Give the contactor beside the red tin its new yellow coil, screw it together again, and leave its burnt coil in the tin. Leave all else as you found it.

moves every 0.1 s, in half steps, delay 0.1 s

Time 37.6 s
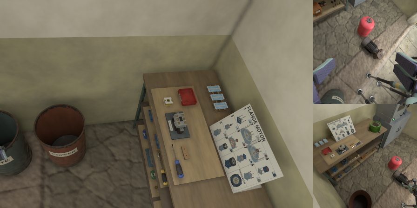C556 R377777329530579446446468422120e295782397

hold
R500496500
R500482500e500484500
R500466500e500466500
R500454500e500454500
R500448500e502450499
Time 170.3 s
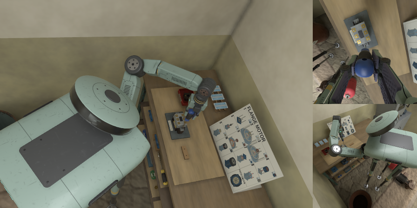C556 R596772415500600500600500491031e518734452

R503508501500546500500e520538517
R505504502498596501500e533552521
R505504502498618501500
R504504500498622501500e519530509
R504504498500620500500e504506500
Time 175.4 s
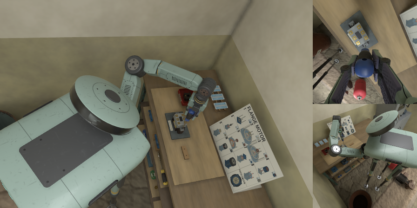C556 R597771415500600500594500465031e518734453

R500512500500482500500e502510506
R502506499500544500500e519532514
R504504500500594500500e524538516
R505504502498618501500
R504504500498622501500e525542513
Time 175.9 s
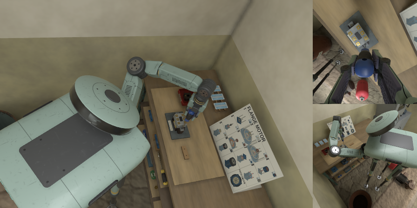C556 R597773415500600501587500451031e521739455

R504504498500618500500e516524506
R504504498500618500500e504504500
R504504498498620501500e502498499
R503504497498622501500e504504500
R502504495500622500500e504502500
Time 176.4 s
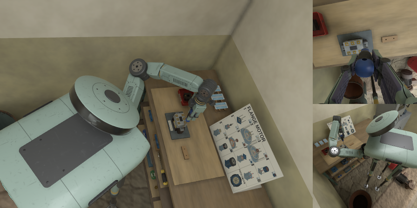C556 R598773414500600500495500400031e524744456

R502504495500620500500e502498499
R500504496499620503500e507506501
R500504496498620501500e504506500
R498504496498620501500e500502500
R498504496500620500500e503504501
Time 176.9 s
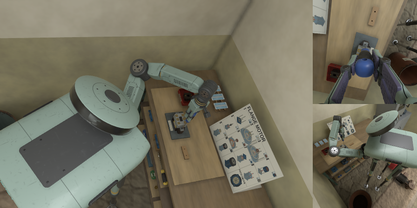C556 R598773413500600500408500461031e525744456

R497504497500620500500e501504502
R497504497500622500500e498500501
R495504498500622500500e499506503
R496504500500622500500e496502502
R496504502500622500500e491494499
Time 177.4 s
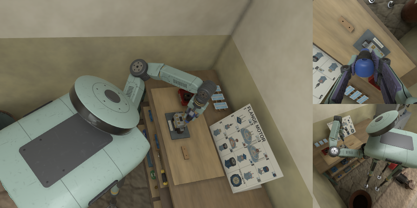C556 R597773413500600500417500556031e525745456

R496504502500622500500e491494499
R496504502500620500500e502510504
R497504503500614500500
R499504503498572501500
R500504500498528501500
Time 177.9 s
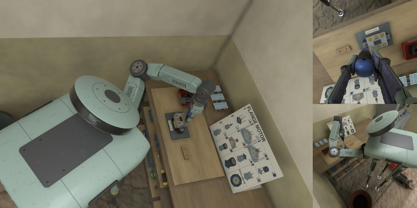C556 R596773413500600500512499599031e525747457

hold
hold
R500496500
R500490500498494501500
R501490497500452500500e485466489
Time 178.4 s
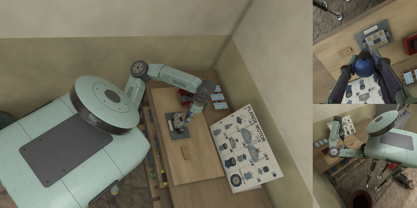C556 R596773413500600500523500597031e526749457

R503494497500406500500e473446483
R503498497500384500500
R504500498500382500500
R504500500500382500500e483466485
R504498500499380498500e498492496
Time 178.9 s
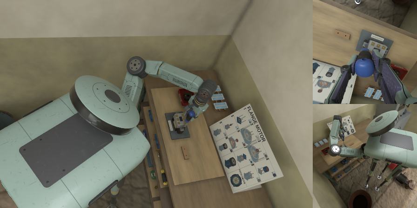C556 R597772413500600500447500585031e520736453

R506500499499384498500e504502500
R505500502500380500500e504502500
R503498503500380500500e503498497
R503500503500380500500e502502499
R502500504500382500500e505506502
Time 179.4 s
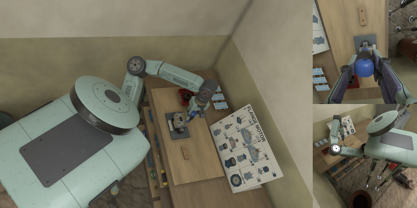C556 R598771413500600500402500478031e520735452

R502500506500380500500e501502502
R500500504500382500500e496496500
R498500505500382500500e496498500
R498500505500384500500e496498500
R497500503500382500500e495494498
